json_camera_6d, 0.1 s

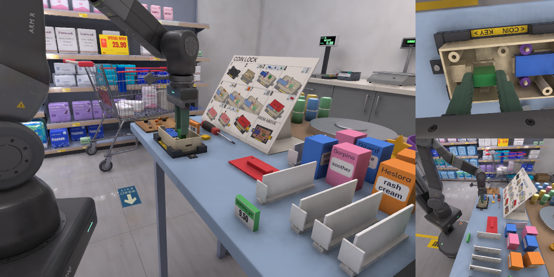R -74 -27 695, -3 94 33, -49 -30 82, 27. Base. Camera 266, 3 -94 -33
{"arm": {"position": [-0.074, -0.027, 0.695], "rotation": [-0.874, 0.142, -0.465, -0.485, -0.305, 0.820], "gripper": 0.027}, "base": [0.000, 0.000, 0.000]}

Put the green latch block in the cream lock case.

{"arm": {"position": [-0.074, -0.024, 0.695], "rotation": [-0.874, 0.142, -0.465, -0.485, -0.304, 0.820], "gripper": 0.000}, "base": [0.000, 0.000, 0.000]}
